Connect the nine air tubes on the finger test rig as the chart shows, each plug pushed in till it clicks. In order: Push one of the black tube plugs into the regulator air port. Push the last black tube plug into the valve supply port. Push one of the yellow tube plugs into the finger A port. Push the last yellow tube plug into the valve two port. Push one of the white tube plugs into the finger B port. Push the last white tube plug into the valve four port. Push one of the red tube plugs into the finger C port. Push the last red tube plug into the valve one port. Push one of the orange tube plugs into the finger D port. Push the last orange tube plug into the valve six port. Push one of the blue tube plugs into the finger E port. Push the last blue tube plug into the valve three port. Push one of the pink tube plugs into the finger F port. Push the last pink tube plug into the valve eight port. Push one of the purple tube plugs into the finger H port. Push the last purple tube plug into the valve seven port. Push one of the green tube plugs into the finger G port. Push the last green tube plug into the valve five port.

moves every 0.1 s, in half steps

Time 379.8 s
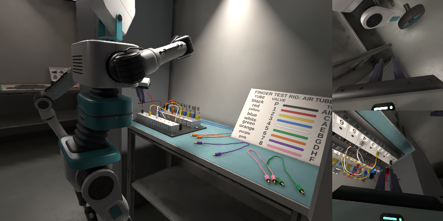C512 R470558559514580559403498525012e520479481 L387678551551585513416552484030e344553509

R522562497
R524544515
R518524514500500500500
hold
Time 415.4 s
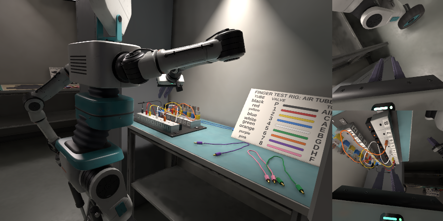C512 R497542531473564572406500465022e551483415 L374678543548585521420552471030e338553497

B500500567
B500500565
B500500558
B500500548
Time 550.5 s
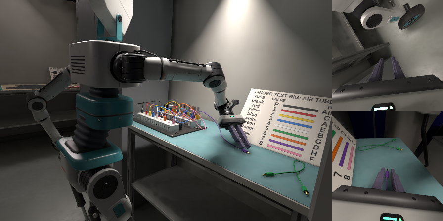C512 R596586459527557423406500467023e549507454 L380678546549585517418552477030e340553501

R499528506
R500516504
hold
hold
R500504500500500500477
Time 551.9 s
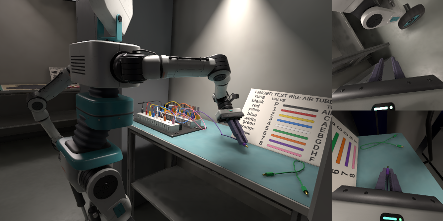C512 R593580463530569434407506464012e552498444 L380678546549585517418552477030e340553501

R472480523536494498500
R472488523536494500500
R473490525536494502500e498474432
R471488526536496502500
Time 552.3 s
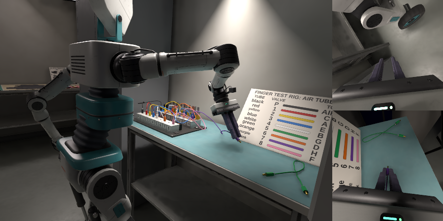C512 R587576468534584458409518462012e553491428 L380678547549585517418552477030e340553501

R469488526537496504500
R467486528537498504500
R463482530536502502500
R457480531536504502500
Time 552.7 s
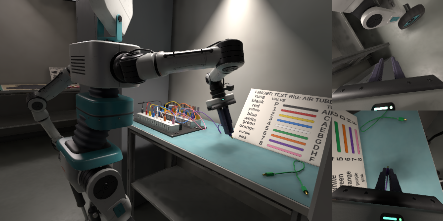C512 R580573474533593484409526468012e551490413 L380678546549585517418552477030e340553501

R450474534536510502500
R444470539532516500500
R438468539526524495500
R438466537519530494500e502480520
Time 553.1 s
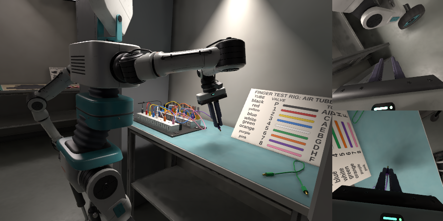C512 R567566482534594503407534487012e549490406 L380678546549585517418552477030e340553501

R442466535513532492500e507472540
R445468530509534493500e507472558
R449470528507536491500e506472566
R451472526507536493500e502472568
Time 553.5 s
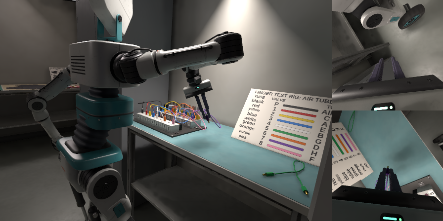C512 R555559489541591502410540514012e551484418 L380678547549585517418552477030e340553501

R451474526509536493500
R451472526511534493500
R451472526511534493500
R451472528513534492500
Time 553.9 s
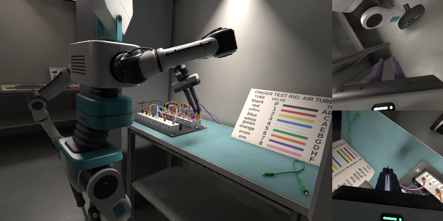C512 R544553495546589497419543540012e550478433 L380678547549585517418552477030e340553501

R451472530517532490500
R451470530521530490500
R449472532523526489500e476470555
R446478534525524491500
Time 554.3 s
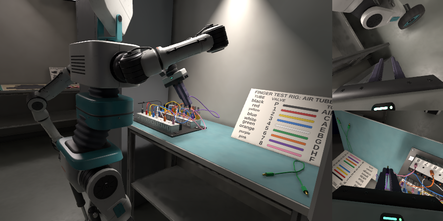C512 R533546502553585499435541564012e545473447 L380678547549585517418552477030e340553501

R442488537529522493500
R440500537532518496500
R436514538534514502500
R434526538535512508500
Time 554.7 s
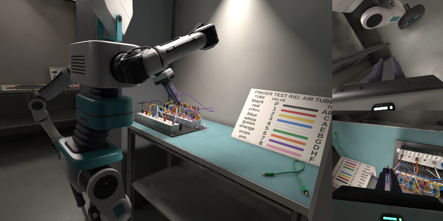C512 R519546510556582511446526580012e540471459 L380678547549585517418552477030e340553501

R434538540534510512500
R440552537530510513500e487526546
R459566529521506510500e489534542
R480572520513502507500e497542530
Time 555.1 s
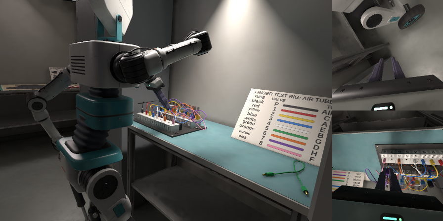C512 R507557517551582525451504587012e536477469 L380678547549585517418552477030e340553501

R504562518507500505500e506538513
R520544520502500502500
R516524512
hold
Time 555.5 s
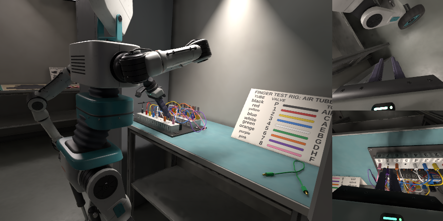C512 R509567521549583527452500588012e537483471 L380678546549585517418552477030e340553501

R500498500
hold
hold
hold
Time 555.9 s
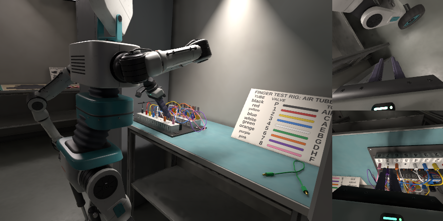C512 R509567521549583527452500587012e537483471 L380678547549585517418552477030e340553501

R500500500
R500504500
R500510500
R498514500
R500512500
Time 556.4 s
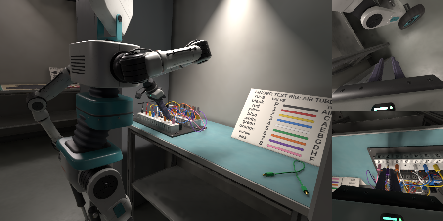C512 R509569521549583527452500587012e537484472 L380678547549585517418552477030e340553501

R502510502
R502508502
R502506502
R504504502
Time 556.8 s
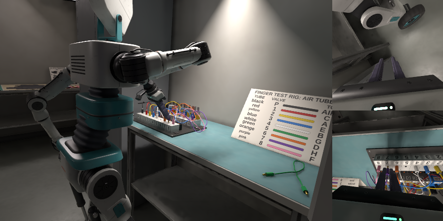C512 R509571522549583527452500587012e537486472 L380678547549585517418552477030e340553501

R504504502
R502506502
R500506500
R500508500
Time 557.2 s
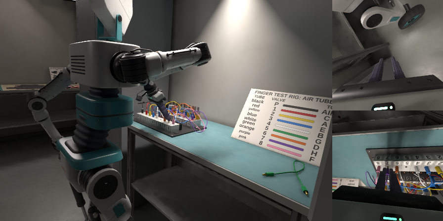C512 R509572522550582527452500587012e538486472 L380678546549585517418552477030e340553501

hold
hold
hold
R500512500
R500520500
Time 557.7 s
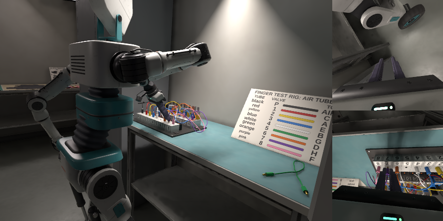C512 R509573522550582527452500587012e537487473 L380678546549585517418552477030e340553501

R500524500
R500528500
R500530500
R498530500
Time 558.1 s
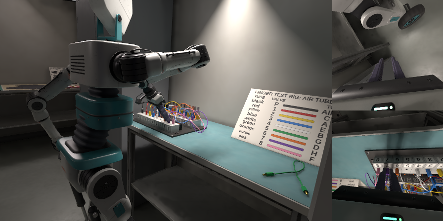C512 R510575522552581528452500588012e537489474 L380678546549585517418552477030e340553501

hold
hold
R498528498497498508500
hold
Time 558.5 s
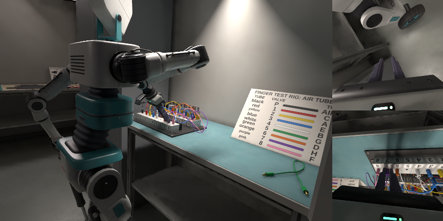C512 R510575522552580529452500588012e537489475 L380678546549585517418552477030e340553501

hold
R498518500
R498510500e505494491
R498504500
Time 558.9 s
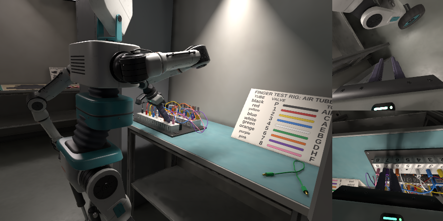C512 R510575522551581528452500588012e537488474 L380678547549585517418552477030e340553501

R498498500
hold
hold
hold
hold
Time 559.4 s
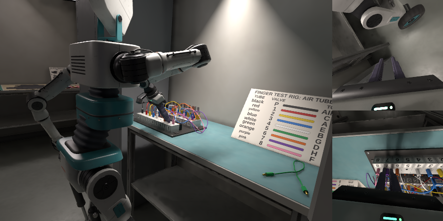C512 R510575522550582528451500587012e537488473 L380678547549585517418552477030e340553501

R498498498500500500510
hold
hold
hold
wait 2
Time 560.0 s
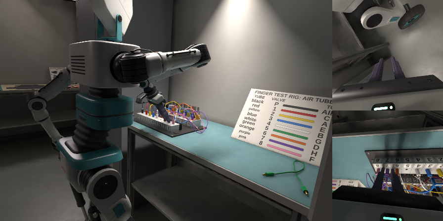C512 R509575522550582528451500587022e537488473 L380678546549585517418552477030e340553501

R498496500
R489474493
R478446486500500500503
R476424485
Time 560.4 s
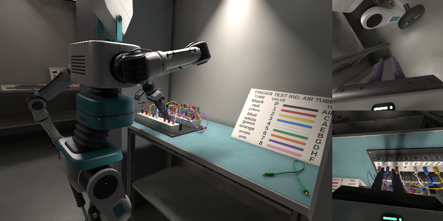C512 R507569520549582528451500587025e537484473 L380678547549585517418552477030e340553501

R484414484498498500520e494446479
R507416475492492497500
R530428464487486491505
R551458456483480488500
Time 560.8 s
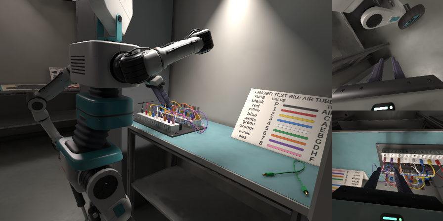C512 R508551515550582527446505584050e538473464 L380678547549585517418552477030e340553501

R567486450476478487500
R574500447473478489500
R576504443471480489500
R578506439471482493500e524504409
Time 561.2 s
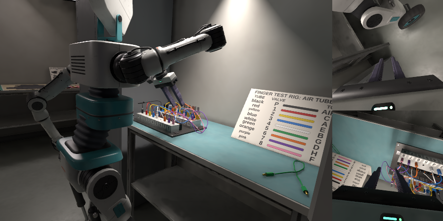C512 R522549505552582521435523572050e545473446 L380678547549585517418552477030e340553501

R581506434470482499500e520510395
R581506430471486507500e515522386
R581508430473490513500e507528386
R578508429478494519500e499534387
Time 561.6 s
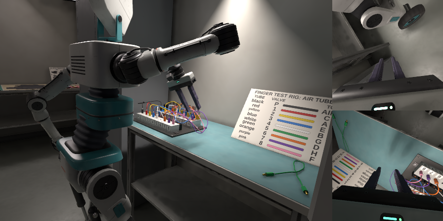C512 R542551488547588507425536556050e549478420 L380678547549585517418552477030e340553501

R576508427483498524500e490538396
R574508427487502528500e485542403
R570506428493504529500e478538414
R567506432503508530500
